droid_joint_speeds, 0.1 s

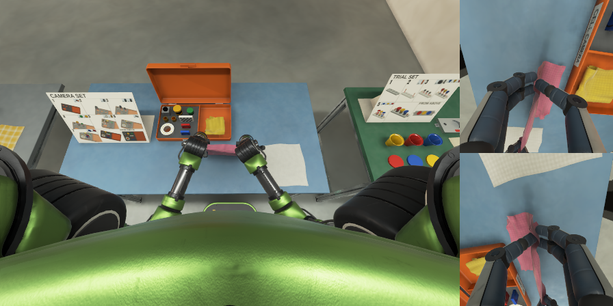R joints -31 -13 109 -26 -63 -138, 409 -73 117, 2 0 -100, -100 9 -2, 0, tips 0 -7 142, 12 7 145, -12 6 145. L joints -19 -15 111 -17 -57 -154, 424 133 118, 3 0 -100, 100 5 3, 0, tips 0 7 143, 12 -7 145, -12 -7 145. Torso joints 823. Base. Head 0 69. Camera 88 0 953, 36 0 -93, 0 -100 0

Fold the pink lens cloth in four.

[-0.06, -0.07, -0.08, 0.02, 0.02, 0.10, 1.00, 0.000, 0.000, 0.000, 0.000, 0.000, 0.000, 0.000, 0.000, 0.000, 0.01, -0.10, -0.06, 0.07, 0.06, 0.02, 1.00, 0.000, 0.000, 0.000, 0.000, 0.000, 0.000, 0.000, 0.000, 0.000, 0.000, 0.000, 0.000, 0.00, 0.00, 0.00]
